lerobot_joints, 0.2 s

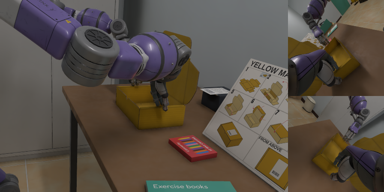R joints 76 40 -56 80 89 -61 -71, 562 -139 851, 25 2 -97, 0 100 2, 28, tips 15 25 124, 21 68 125, 4 69 125, -13 69 122. L joints 86 43 -73 79 100 -53 -73, 564 138 851, 25 -2 -97, 1 100 -1, 28, tips 15 -25 124, 20 -66 125, 4 -69 126, -13 -69 122. Torso joints 439. Base. Camera 127 -962 1172, 39 87 -31, 92 -38 8
{"right_j1.pos": 75.6, "right_j2.pos": 39.6, "right_j3.pos": -55.9, "right_j4.pos": 79.8, "right_j5.pos": 88.9, "right_j6.pos": -61.1, "right_j7.pos": -70.9, "right_grip.pos": 30, "right_thumb_x.pos": 14.7, "right_thumb_y.pos": 24.9, "right_thumb_z.pos": 124.4, "right_index_x.pos": 20.8, "right_index_y.pos": 67.8, "right_index_z.pos": 124.7, "right_middle_x.pos": 3.9, "right_middle_y.pos": 68.9, "right_middle_z.pos": 125.1, "right_ring_x.pos": -12.9, "right_ring_y.pos": 69.4, "right_ring_z.pos": 122.0, "left_j1.pos": 85.6, "left_j2.pos": 42.6, "left_j3.pos": -72.7, "left_j4.pos": 78.8, "left_j5.pos": 99.6, "left_j6.pos": -53.3, "left_j7.pos": -72.7, "left_grip.pos": 29, "left_thumb_x.pos": 14.9, "left_thumb_y.pos": -24.7, "left_thumb_z.pos": 124.5, "left_index_x.pos": 20.2, "left_index_y.pos": -66.0, "left_index_z.pos": 124.5, "left_middle_x.pos": 3.5, "left_middle_y.pos": -69.0, "left_middle_z.pos": 125.6, "left_ring_x.pos": -12.6, "left_ring_y.pos": -69.3, "left_ring_z.pos": 121.8, "t1.pos": 438.9, "forward.pos": 0.0, "left.pos": 0.0, "turn_left.pos": 0.0}

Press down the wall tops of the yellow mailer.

{"right_j1.pos": 76.0, "right_j2.pos": 41.9, "right_j3.pos": -55.3, "right_j4.pos": 83.4, "right_j5.pos": 88.7, "right_j6.pos": -62.3, "right_j7.pos": -67.2, "right_grip.pos": 33, "right_thumb_x.pos": 14.7, "right_thumb_y.pos": 22.0, "right_thumb_z.pos": 124.4, "right_index_x.pos": 21.1, "right_index_y.pos": 72.1, "right_index_z.pos": 125.7, "right_middle_x.pos": 3.9, "right_middle_y.pos": 72.0, "right_middle_z.pos": 125.1, "right_ring_x.pos": -12.9, "right_ring_y.pos": 72.4, "right_ring_z.pos": 122.0, "left_j1.pos": 86.5, "left_j2.pos": 45.1, "left_j3.pos": -72.3, "left_j4.pos": 82.4, "left_j5.pos": 99.0, "left_j6.pos": -54.1, "left_j7.pos": -69.0, "left_grip.pos": 34, "left_thumb_x.pos": 14.9, "left_thumb_y.pos": -22.3, "left_thumb_z.pos": 124.5, "left_index_x.pos": 21.7, "left_index_y.pos": -73.4, "left_index_z.pos": 125.6, "left_middle_x.pos": 3.5, "left_middle_y.pos": -71.5, "left_middle_z.pos": 125.6, "left_ring_x.pos": -12.6, "left_ring_y.pos": -71.8, "left_ring_z.pos": 121.8, "t1.pos": 438.1, "forward.pos": 0.2, "left.pos": 0.0, "turn_left.pos": 0.0}
